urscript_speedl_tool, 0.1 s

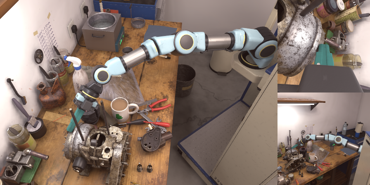R -278 779 472, -51 57 -64, -75 -67 0, 0. Camera 944, -1 77 64, 100 1 0

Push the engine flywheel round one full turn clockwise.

speedl(in_tool([-0.093, -0.057, -0.023, 0.28, -0.19, -0.17]), a=5)
rq_move(255)
